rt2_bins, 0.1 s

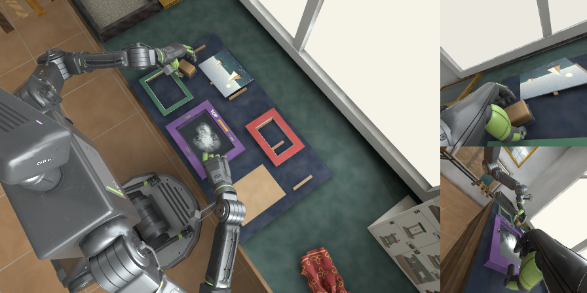R 357 -89 49, 23 39 -89, 18 89 43, 15, tips 17 24 106, 17 65 108, 6 44 74, -10 41 66, -21 39 60. L 501 281 42, 24 -18 -95, -93 -31 -17, 58, tips 15 -11 125, 21 -83 126, 4 -84 125, -12 -85 122, -27 -86 109. Base. Camera 238 -318 1042, 17 25 -95, 81 -58 -1

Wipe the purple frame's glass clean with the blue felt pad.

0 128 128 128 128 128 128 230 128 129 128 128 127 128 128 128 128 128 128 128 128 128 128 128 128 128 128 128 128 100 128 128 128 128 128 128 128 128 128 128 128 128 128 128 128 128 128 128
